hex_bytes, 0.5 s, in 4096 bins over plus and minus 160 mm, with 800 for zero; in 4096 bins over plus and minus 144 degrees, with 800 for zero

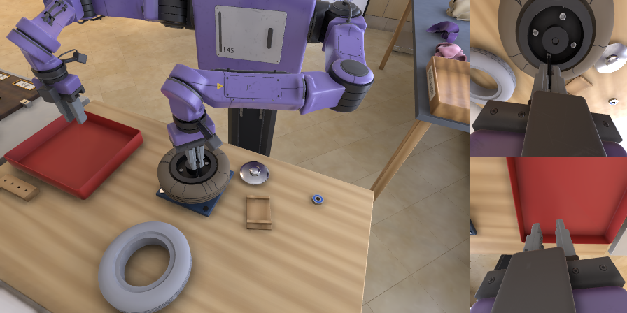R -429 466 573, 0 100 0, -98 0 21, 25. L -89 493 438, 0 100 0, 89 0 46, 8. Base. Camera 637, 1 73 68, 100 -2 0

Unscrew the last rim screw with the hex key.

800800800800800800BD281882C7FE8037FF46CFFF800800800
